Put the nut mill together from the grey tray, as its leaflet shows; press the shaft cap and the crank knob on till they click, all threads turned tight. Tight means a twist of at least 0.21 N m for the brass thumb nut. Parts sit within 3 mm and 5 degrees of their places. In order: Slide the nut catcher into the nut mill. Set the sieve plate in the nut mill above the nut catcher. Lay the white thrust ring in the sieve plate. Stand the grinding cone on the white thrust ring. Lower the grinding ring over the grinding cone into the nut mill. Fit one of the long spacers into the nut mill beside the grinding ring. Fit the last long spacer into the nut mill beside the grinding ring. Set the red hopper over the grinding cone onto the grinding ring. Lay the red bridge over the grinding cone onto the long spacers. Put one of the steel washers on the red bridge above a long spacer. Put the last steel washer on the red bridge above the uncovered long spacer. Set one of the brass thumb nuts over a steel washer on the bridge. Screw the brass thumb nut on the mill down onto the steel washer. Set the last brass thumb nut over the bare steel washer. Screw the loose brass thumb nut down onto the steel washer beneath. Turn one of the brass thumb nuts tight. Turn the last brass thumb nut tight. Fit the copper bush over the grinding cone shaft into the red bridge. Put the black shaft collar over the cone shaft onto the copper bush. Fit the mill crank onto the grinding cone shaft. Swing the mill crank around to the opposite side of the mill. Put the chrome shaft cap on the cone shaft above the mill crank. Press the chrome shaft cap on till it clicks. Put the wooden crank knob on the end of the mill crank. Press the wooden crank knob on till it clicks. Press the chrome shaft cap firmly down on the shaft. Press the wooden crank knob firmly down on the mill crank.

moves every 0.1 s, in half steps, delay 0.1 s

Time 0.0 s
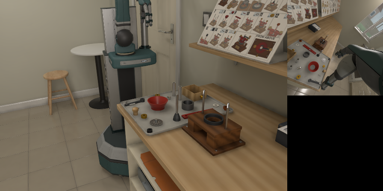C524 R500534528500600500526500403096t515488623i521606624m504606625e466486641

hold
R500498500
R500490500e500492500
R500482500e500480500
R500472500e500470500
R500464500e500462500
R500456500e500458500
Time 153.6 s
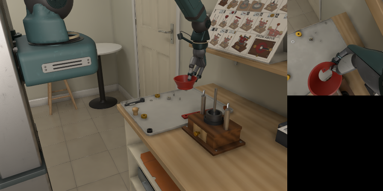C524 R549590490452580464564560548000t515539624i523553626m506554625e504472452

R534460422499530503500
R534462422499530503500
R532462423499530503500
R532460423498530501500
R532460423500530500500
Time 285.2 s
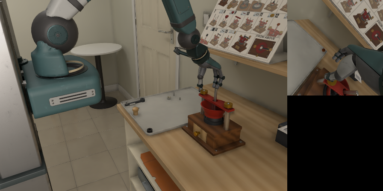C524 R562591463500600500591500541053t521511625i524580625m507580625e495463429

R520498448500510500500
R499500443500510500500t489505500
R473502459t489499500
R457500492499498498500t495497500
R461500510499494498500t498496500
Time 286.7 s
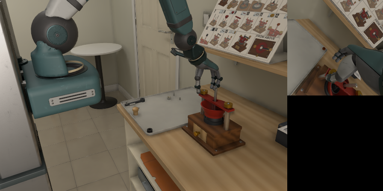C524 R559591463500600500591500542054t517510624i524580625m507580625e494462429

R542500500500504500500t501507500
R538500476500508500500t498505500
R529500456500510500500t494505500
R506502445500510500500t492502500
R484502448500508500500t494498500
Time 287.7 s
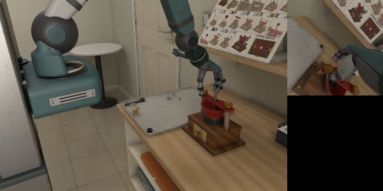C524 R557591458500600500592500539053t513512625i524580625m507580625e493461427

R520500544500494500500t504503500
R536498523500500500500
R543500502500504500500t500506499
R538500476500508500500
R529500456500510500500t494504499
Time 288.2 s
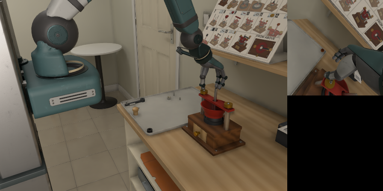C524 R564591462500600500592500539048t521516624i524580625m507580625e496463428

R506502445500510500500t493501500
R482502449500508500500t494498500
R464500475500502500500t497497500
R457498505500496500500t500497500
R462500530500490500500t501498501
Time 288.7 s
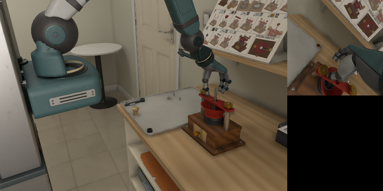C524 R560591453500600500594500535049t513516624i524580625m507580625e494461425

R476500547500488500500t502499501
R498500549500490500500
R520500544500494500500t503503500
R536500523t502506500
R543500502500504500500t500506500
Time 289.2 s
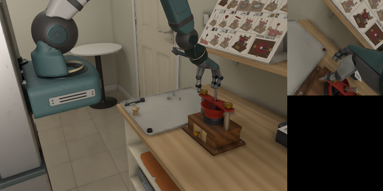C524 R561591463500600500591500541052t519513625i524580625m507580625e494462429

R538498476500508500500t499505500
R529498456500510500500t494504499
R506502445500510500500t493501499
R484502448500508500500t494498499
R464500475500502500500t498497500
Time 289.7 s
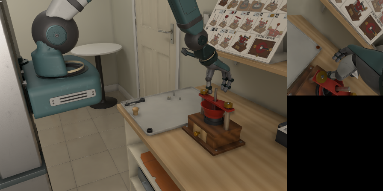C524 R563591453500600500594500534047t514517624i524580625m507580625e496462425

R458498500500496500500
R469500509t501498501
R489500504500498500500
hold
hold
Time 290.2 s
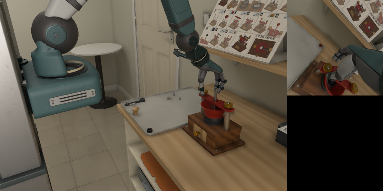C524 R558591453500600500593500536050t515515625i524580625m507580625e494460425

R475500509494486494500t501505500i500495500m500495500
R457500515486470486500
R462500513476456481500t500505500i500495500m500495500
R482500509469450479500t500501500i500499500m500499500
R494502506471456478500t500509498i499496499m500496499
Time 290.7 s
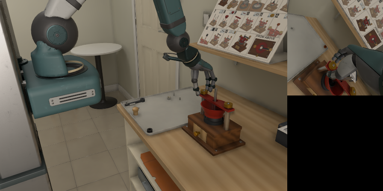C524 R552590455517597485576497565040t515520625i524575625m507574625e491459427

R496502506479466482500t500504500i500496500m500495500
R497500503488482489500t500504500i500496500
R498500501497494497500t500502501i500497501m500496501
Rt500503500i500496500m500495500
R500500500t500504500i500496500m500495500
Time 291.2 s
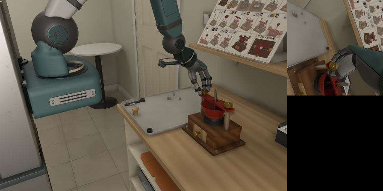C524 R552591456525595480568497573026t515526624i524568625m507567626e491459428

Rt500505500i500495500m500499500
Ri500495500
Rt500499500i500495500
Rt500507498i500497499m500495498
Rt502520493i498491497m499489496
Rt503530488i498486495m499484494
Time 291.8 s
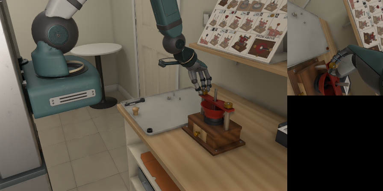C524 R552591456525595480568497573020t516530624i524564625m506566625e491459428

hold
R500500500501502502500t502529489i498485495
R502498499506510506500t502529488m499484493
R504498499512520511500t502531486i497484494m499483492
R505498496517526513500
R505498496518530515500t502530487
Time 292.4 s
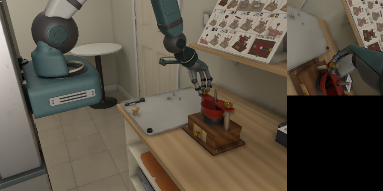C524 R552591456518597484575497566017t517532623i524563625m505565625e491459427

R505498496520530514500
R504498494519532512500
R504498492521532512500
R504498492520532510500
R504498492522532509500
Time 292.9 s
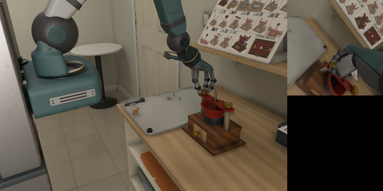C524 R552591456504600500591497541016t514533623i524562625m505566625e491459426

R503500490522532507500
R503500490524532507500
R503500490524532507500
R502500489525532504500
R500500489525532504500
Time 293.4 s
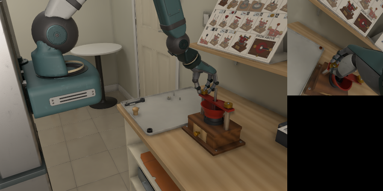C524 R552591456501598519599496514016t512533623i524561625m505567625e492459425

R500500489522528503500
R500502489518522502500t509530487i497487495m500480492
R500502489511514500500
hold
hold
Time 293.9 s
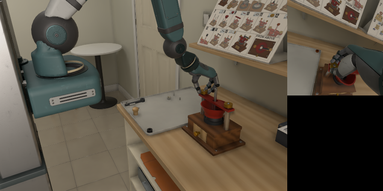C524 R552591456504595531600496499016t511533623i524561625m507567625e493460425

Rt508523491i497490496m499485494
Rt503508498i499497499m499494499
Rt500499500i500501500m500501500
Rt500497500i500503500m500503500
Rt500496500i500504500m500505500
Rt502490500i500508500m499508500
Rt503491501i499508500m499504500
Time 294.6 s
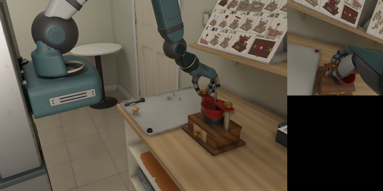C524 R552591455504595531600497498029t512527624i525568625m507573626e493460425

Rt503494501i498507500m499499500
Ri499502500
Rt501500500i500499500
R500498500497496499500
R501498504480478498500i500499500
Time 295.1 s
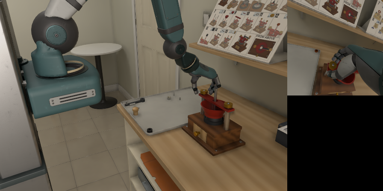C524 R552591455504595531600496499036t515521624i524573625m506572626e493460425

R503498508463456496500
R501500510455442493500
R499500509453436487500
R494500508455434480500
R494498508458436477500
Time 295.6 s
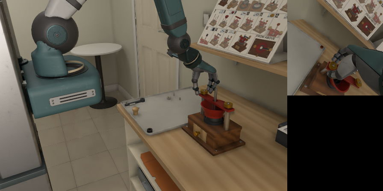C524 R552591455507600495588496548036t515521624i524572625m506572626e491459426

R494500506466446476500
R495502504474458480500t500505500i500496500m500494500
R496502501485476488500
Ri500495500m500494499
Rt500504500i500495500m500494499
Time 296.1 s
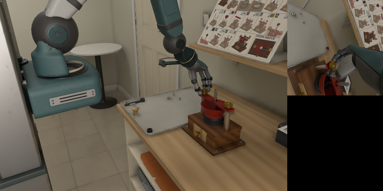C524 R552591456525595480568497573028t515525624i524569625m506568626e491459428

Rt500504500i500495500m500499499
Rt500504500i500495500
Rt500504500i499500500
Rt501511497i499495498m500493498
R500500500t502520493i498489496m499487496
Rt503522492i498487496m499486495
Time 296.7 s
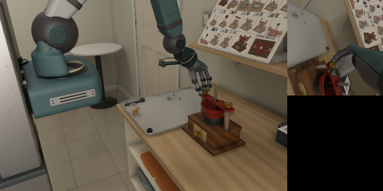C524 R552591456525595480568497573019t515530624i524564625m506565625e491459428

R500498500502502499500t503522492
R502498499506510504500t503524491i498488496m500487494
R503498497512520511500t504527489i498486496m500485494
R503498497518528515500t504530487i498485495m500484493
R505498496518530515500t505531487i498484495m500483493
R505498496520530514500t507531486
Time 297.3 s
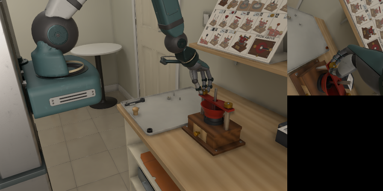C524 R552591456513598488580497560018t512531624i524562625m506565625e491459427

R504498494519530512500
R504498494520532510500
R504498494520532510500t511532486
R502498493520532510500
R502498493520530508500
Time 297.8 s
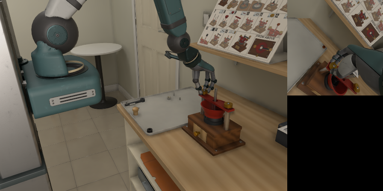C524 R552591456503600502593496538017t509531623i525561625m507565625e492459426

R502498493522530507500t514531486i496485494
R500498494523532505500
R500500494525532504500
R500500494524530502500t515531486m498482492
R500500494520526503500
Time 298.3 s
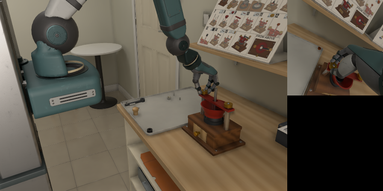C524 R553591455501598522599496510017t509532623i525562625m507565625e493460425

R498500494518520502500
R499500496511512500500t517531486i496484493
hold
hold
Rt513524491i497486495m499486495
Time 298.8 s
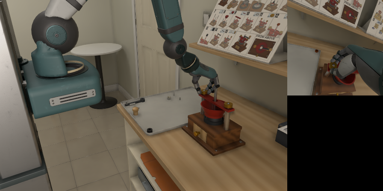C524 R552591455504595531600497498018t511532623i524563625m507565625e493460425

Rt504509498i499495499m500495499
Rt499499500i500501500m500501500
Rt498497500i500503500m500504500
Rt499496500i500504500m500505500
Rt502491500i500508499m500509500
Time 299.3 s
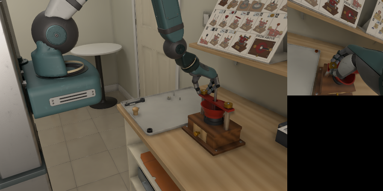C524 R553591455504595532600497498023t510529623i524566626m506568625e493460425

Rt504492500m500506500
Rt504495501i500504500m500501500
Ri499500500
hold
hold
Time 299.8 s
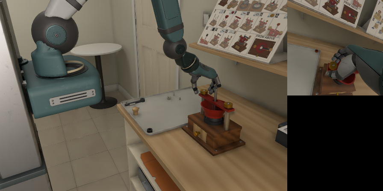C524 R552591455504595532600497498036t515521625i523572625m506572625e493460425

hold
Rt501500500
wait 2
R501500504480478498500
R502498506463454496500
R501498508452440491500
R499498509453436487500
R496500508455434480500
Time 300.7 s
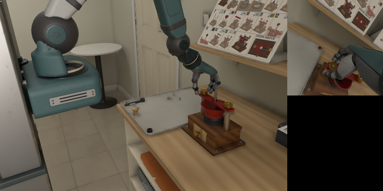C524 R553591455502600507595496531036t515521625i523572625m506572625e492459426

R496500508458436477500
R493502505464446477500
R495502504474458480500t500506500i500496500m500495500
R497500503486476486500
Ri500496500m500495500
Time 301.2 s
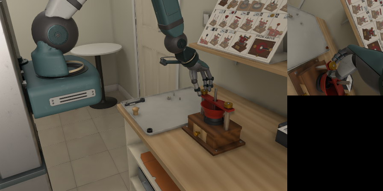C524 R553591456525595481568497573029t515525625i523569625m506569625e491459428

R498500501500500500500t500505500i500496500m500495500
Rt500505500i500496500m500495500
R500500500t500502500i500496500m500499500
Rt500499500i500496501m500501500
Rt500502499i500501500m500499499
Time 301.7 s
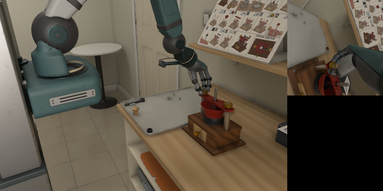C524 R552591456525595481568497573023t515527625i524564626m507566626e491459428

Rt501515496i499496498m500492497
Rt503527491i499490496m499487495
R500500500501502502500t503531488i498486495m499485494
R502500499506510506500t503530488m499485494
R504498499512520511500t502531487i498486495m499484493
R506498498515526514500t501524491i499489497m500487495
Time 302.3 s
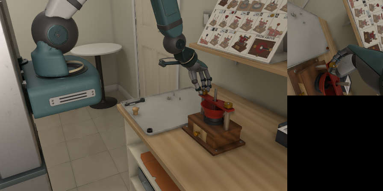C524 R552591456520597483573497568018t516531624i523563625m506565625e491459428

R505498496518530515500t502526490i498488496m500486494
R505498496520532514500t503529488i498488496m500484493
R505500496519532512500t504532486i498486495m499482492
R504498494520532510500t506532486
R504500492520532510500
